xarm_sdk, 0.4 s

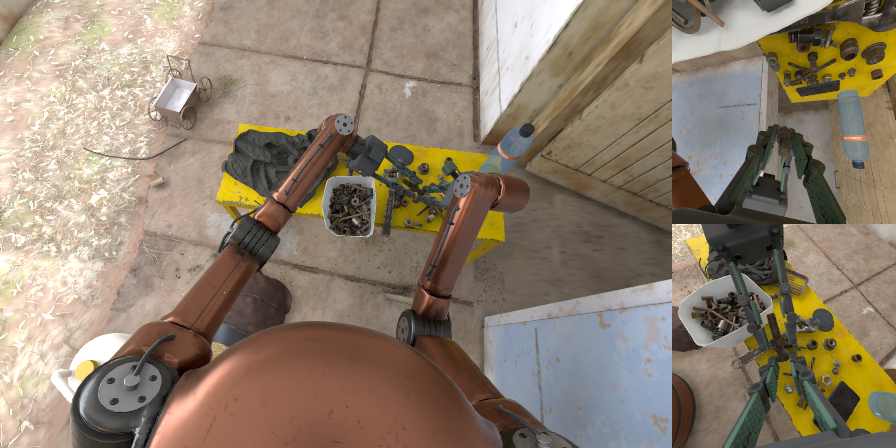R 687 -186 613, 37 37 -85, 91 -35 24, 20. L 704 -138 620, -23 -87 -43, 91 -35 23, 31. Camera 250 8 1421, 36 5 -93, 15 -99 0
right.set_servo_cartesian([686.9, -186.4, 612.9, 164.4, -27.7, 76.1])
right.set_gripper_position(122)
left.set_servo_cartesian([703.5, -138.2, 620.2, 151.6, 60.4, 43.5])
left.set_gripper_position(193)

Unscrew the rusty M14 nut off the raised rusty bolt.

right.set_servo_cartesian([686.8, -186.5, 613.3, 164.4, -27.8, 76.1])
right.set_gripper_position(2)
left.set_servo_cartesian([704.3, -138.4, 620.4, 116.6, 14.1, -7.6])
